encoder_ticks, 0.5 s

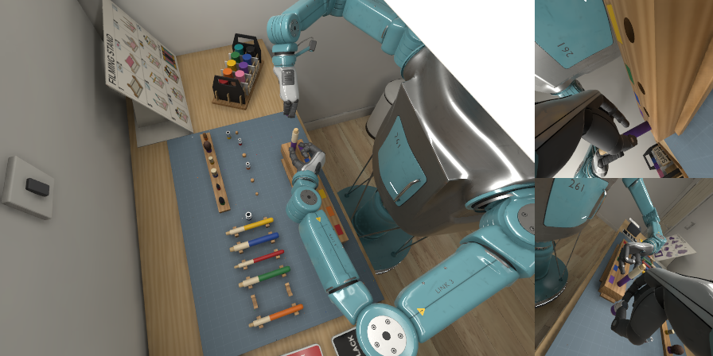R joints 99 67 -81 117 115 -67 -43, 436 -212 114, 0 0 -100, 3 100 0, 4, tips 18 33 106, 18 60 108, 7 44 65. L joints 85 33 -91 108 -36 31 26, 425 -89 94, 36 -87 -33, 92 39 -3, 10, tips 15 -29 125, 16 -63 126, 6 -44 66. Torso joints 193. Base. Camera 560 313 717, -5 -45 -89, -99 11 0
3178,2815,1127,3377,3357,1285,1559,4,18,33,106,18,60,108,7,44,65,3021,2419,1012,3272,1634,2399,2349,10,15,-29,125,16,-63,126,6,-44,66,193,0,0,2048

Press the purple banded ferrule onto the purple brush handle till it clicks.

3253,2780,1134,3494,3188,1347,2009,0,18,34,105,18,55,106,7,44,65,3221,2546,905,3316,1709,2394,2683,15,15,-26,125,15,-68,126,7,-44,71,193,0,0,2048
